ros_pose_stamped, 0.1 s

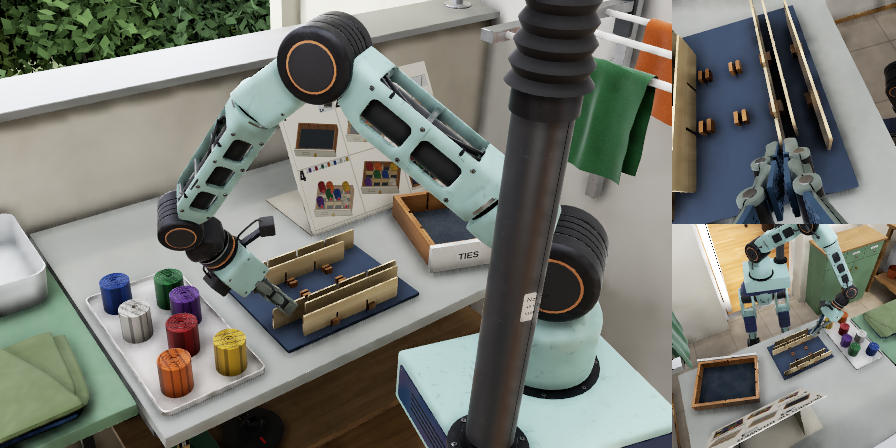R 423 229 55, 17 -58 -79, -96 -28 0, 2. Base. Camera -555 484 816, 81 -29 -51, -33 -94 1
pose: {position: {x: 0.4233, y: 0.2289, z: 0.0545}, orientation: {x: 0.758, y: -0.568, z: 0.258, w: 0.192}}
gripper: {position: 0.0019}
base: {forward: 0.0000, left: 0.0000, turn_left: 0.000}

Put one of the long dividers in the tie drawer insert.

pose: {position: {x: 0.4241, y: 0.2296, z: 0.0635}, orientation: {x: 0.758, y: -0.568, z: 0.258, w: 0.192}}
gripper: {position: 0.0000}
base: {forward: -0.0002, left: -0.0001, turn_left: 0.000}
